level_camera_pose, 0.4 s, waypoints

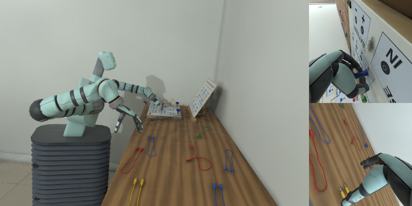R -88 351 938, 2 99 -15, 97 1 24, 81, tips 13 -10 103, 18 89 104, 3 90 105. L 106 504 1918, 72 67 17, -25 3 97, 6, tips 12 -26 90, 15 -51 92, 6 -38 53. Base. Camera 543, 2 23 97, 100 -7 0
R478588485502599485597501524081t500500500i500500500m500500500 L527626729572567517475503597006t500500500i500500500m500500500 B500500500

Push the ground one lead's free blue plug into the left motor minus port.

L519611724567573515476503597014t501505501i499492500m500501508
